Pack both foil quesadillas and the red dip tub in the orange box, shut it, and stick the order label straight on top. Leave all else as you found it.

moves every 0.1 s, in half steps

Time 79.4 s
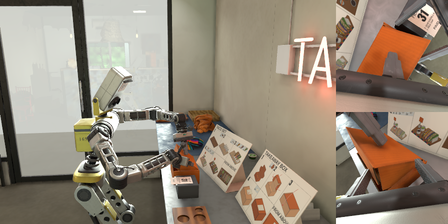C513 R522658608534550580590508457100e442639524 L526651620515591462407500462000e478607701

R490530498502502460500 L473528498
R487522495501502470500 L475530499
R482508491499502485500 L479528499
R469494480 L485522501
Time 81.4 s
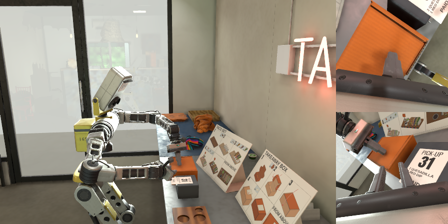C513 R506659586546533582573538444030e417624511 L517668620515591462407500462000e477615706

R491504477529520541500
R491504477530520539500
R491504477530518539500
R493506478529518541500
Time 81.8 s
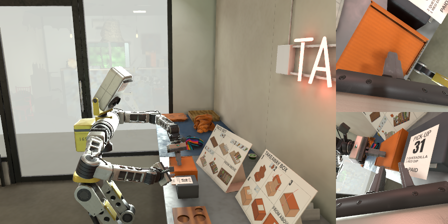C513 R504660582549529582548570447030e415618510 L517668620515591462407500462000e477615706

R493504478531520542500
R491504477532520540500
R491504477530518539500
R493506478530518539500
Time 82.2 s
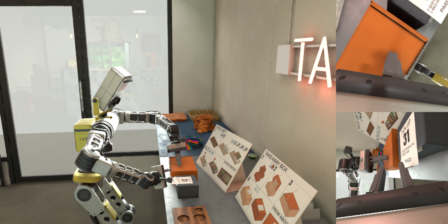C513 R502660576553525581513592463030e416610509 L517668620515591462407500462000e477615706

R493506478529520541500
R491506477529520541500
R491504477530520539500
R493504478530518539500
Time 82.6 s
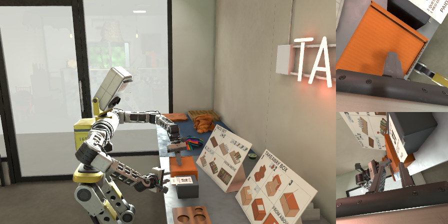C513 R500662572557524579484597482030e417603510 L517668620515591462407500462000e477615706

R494504483524514533500
R497504486517510523500
R498502493508506512500
R499502497503502503500
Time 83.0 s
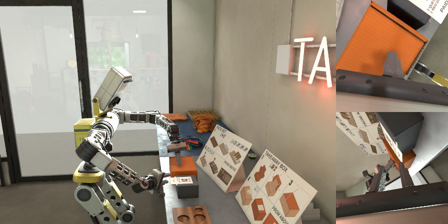C513 R499662569559524577465594498030e417600510 L517668620515591462407500462000e477615706

hold
hold
R514526520 L510470514498498499500
R524550537 L522440532496496499500
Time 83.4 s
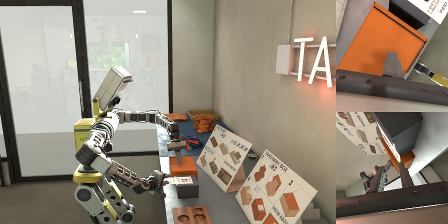C513 R501666572559523578466594498030e417604510 L518664622516591461408500461000e477614707

R528546534 L539442555495492496500
R526524527 L551470575491488495500
R518510520 L558488588489486496500
L557494586489488496500e481504557
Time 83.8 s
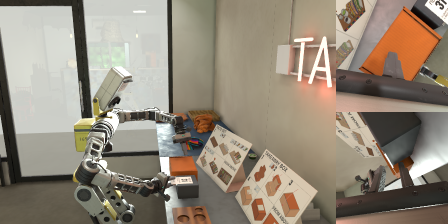C513 R505671577559523577466594498030e414624511 L527658636521588458411500455000e474612718

L537494555494492498500
L512498519498496499500
L502500501
hold
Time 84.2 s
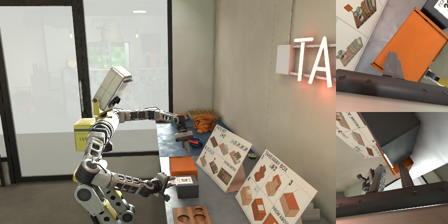C513 R505671577559523577466594498030e414624511 L532657643524587456413500451000e473612723

R500498500500500500470 L500500500
hold
R500500500
hold
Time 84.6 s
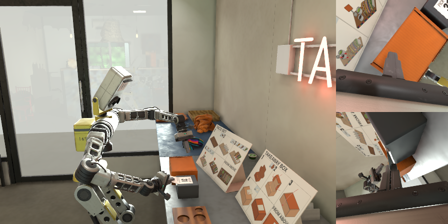C513 R506669577559522578468595498000e414624511 L532657643524587456413500451000e473612723

R498514499
R502496501498502512500
R508470501497502518500
R515434501498500523500
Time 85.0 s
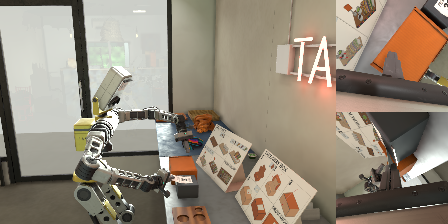C513 R506665577558527577460592497000e415620510 L532657643524587456413500451000e473612723

R518408505499500525500
R512420530499500519500
R507444560
R509474583500502500500
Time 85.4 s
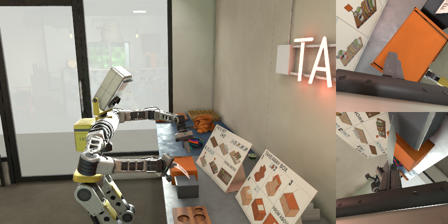C513 R509651583554534577451587496000e416615510 L532657643524587456413500451000e473612723

R514492593501502492500
R513500590502502488500
R510502581502500490500
R506504575499500491500
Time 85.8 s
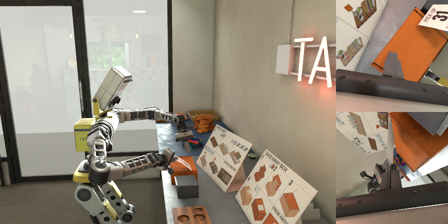C513 R511650604557529577458591497000e425627513 L532657643524587456413500451000e473612723

R505504570499500491500
R506502569501500492500e535564532
R508504563501500492500e527584542
R507504554501502492500e520578544
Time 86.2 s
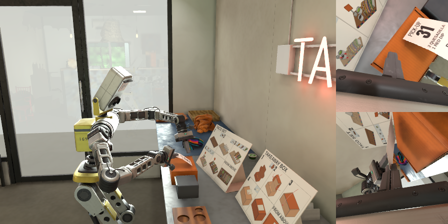C513 R513650619558525577464593498000e434639520 L532657643524587456413500451000e473612723

R507502543500502494500e516556538
R503500525e509528521
hold
hold
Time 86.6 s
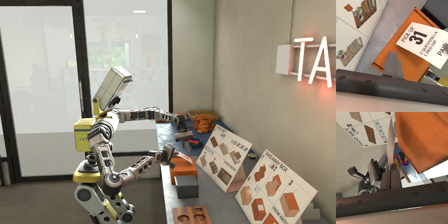C513 R513650623559524577465594498000e436647525 L532657643524587456413500451000e473612723

hold
R500508500
R500520500
R500532500
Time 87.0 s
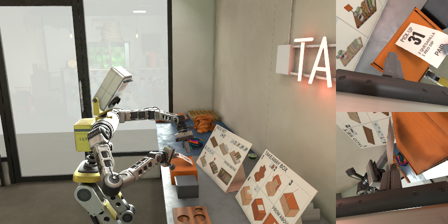C513 R513653623559524577466594498000e436647525 L532657643524587456413500451000e473612723

R497536501 L500500496
R493536502494500498500 L500506477
R492532499490502498500 L501512451
R492530499487500499500 L502520422500502500500
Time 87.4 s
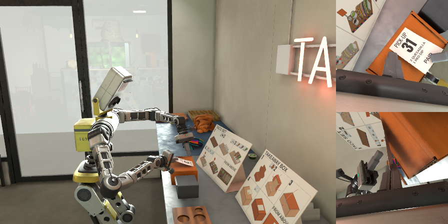C513 R512660623560526576466594495000e433650526 L532658638524587456413500451000e474613719

R492528499487500499500 L501526408
R494522498489500500500 L500534432
R496516500494500500500 L499536470
R497508501496500500500 L500530494
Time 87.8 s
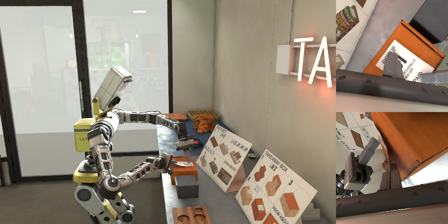C513 R511665623560531574467593487000e432652527 L532666624524587456412500452000e477616707

L500522500
hold
L500510500
hold
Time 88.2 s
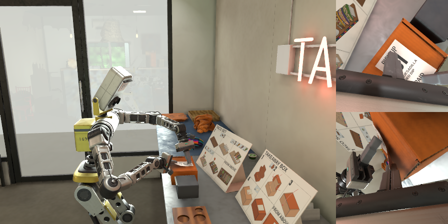C513 R511665623560532573466593487000e433652527 L532667624524586456412500452000e477617707

hold
R500498500500500500514
R498496499e501494496
R492494499e498492493
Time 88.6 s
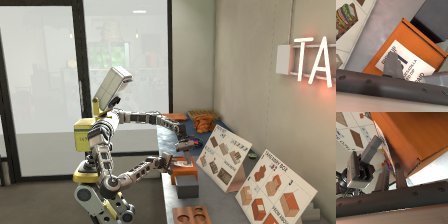C513 R511664624560532574466593487014e433651527 L532667624524586456412500452000e477617707

R484494498
R471498498
R460498491
R456490470499504508500
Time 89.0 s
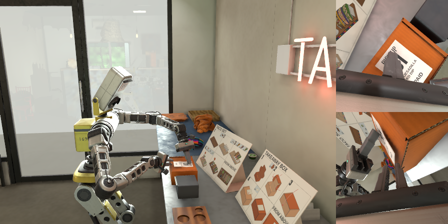C513 R504664623560532573466593487014e428651525 L532667624524586456412500452000e477617707

R459478444499510515500 L500506500
R466466421496514522500e459402439 L498502499
R473462408496516526500e463356435 L496498499
R479466419498514523500e467354451 L485492499
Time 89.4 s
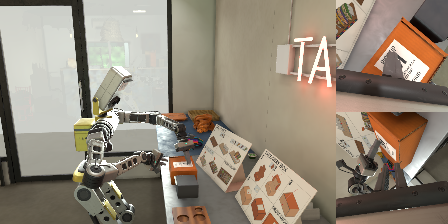C513 R496656605561544566450586489014e419631513 L531667624524587456412500452000e477617707

R486474441498510516500 L477490500
R492484469 L475498499
L477508500
L481508499
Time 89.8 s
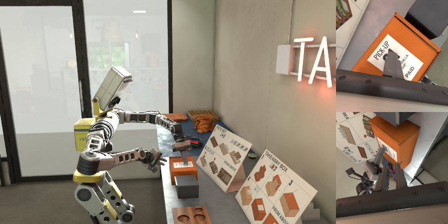C513 R495654599561547564445583490014e416614510 L526667624524587456412500452000e477616710

L485502499
L481494499
L477492500
L473498498
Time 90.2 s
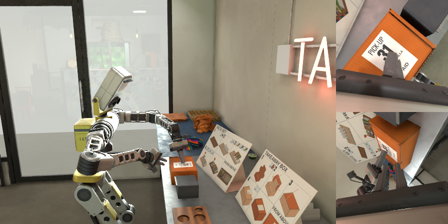C513 R495654599561547564445583490014e416614510 L522666623524587456412500452000e476616712

L473508498
L479508499
L485502499
L484494498
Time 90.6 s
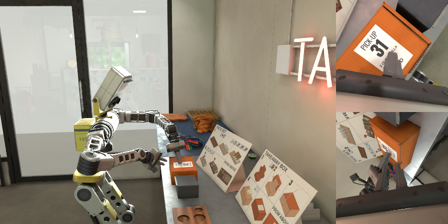C513 R495654599561547564445583490014e416614510 L517667623524587456412500452000e476616713

L477490498
L473498498
L473510498
L481516499
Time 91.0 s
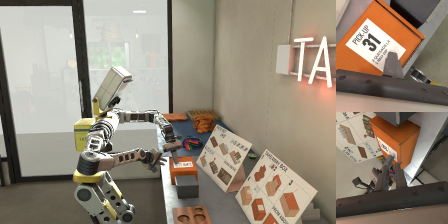C513 R495654599561547564445583490014e416614510 L512667623524587456412500452000e475616715

L492514499
L498510499
L498508499
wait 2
R500500500500500500540 L497486501502500501540
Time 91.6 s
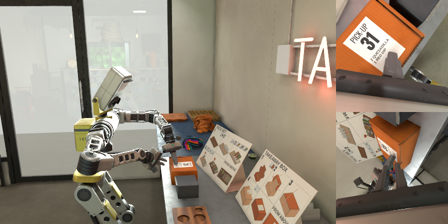C513 R495654599561547564445583490014e416614510 L512668623524586456412500452000e475616715

R500500500500500500540 L493464506502500501540
R500500500500500500531 L484440526500500500540e492462531
L466436549500502500540
L455446568500500500540
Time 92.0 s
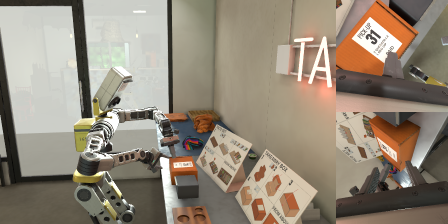C513 R495654599561547564445583490060e416614510 L509659626524587456412500452000e473610721

L449458579499500502540
L445464582499500502529
L446466580
L456472565
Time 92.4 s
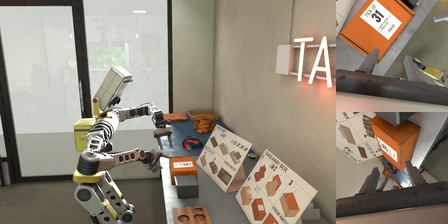C513 R495654599561547564445583490060e416614510 L496649645524586456412500452060e464606739

L469480548
L484490526
hold
hold
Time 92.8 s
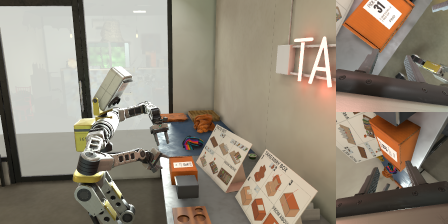C513 R495654599561547564445583490060e416614510 L492646652524586456412500452060e459605745

hold
R501492487499504502500
R502484471500508504500
R503476452500512504500
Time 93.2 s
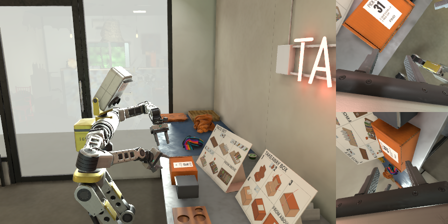C513 R495652596562548562444582492060e415608509 L492646651524587456412500452060e459605745

R504470438499516504500
R506468434498518506500
R506466434500518506500
R506468434500518506500
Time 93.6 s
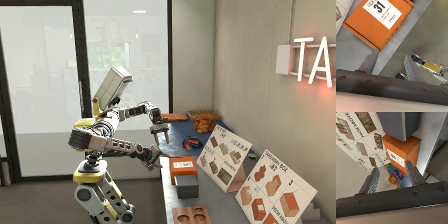C513 R496645583567551554440580499060e408585513 L492646651524587456412500452060e459606745

R506468434498516506500
R505474446498514506500
R503480463499510504500
R501490481
